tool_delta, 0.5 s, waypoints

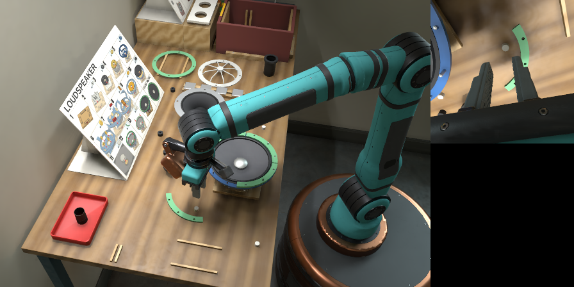R -19 928 691, 0 100 0, -38 0 -93, 26. Base. Camera 1848, 2 73 68, 100 -3 0

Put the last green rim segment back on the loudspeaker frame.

R450534571500500537500 B500500500
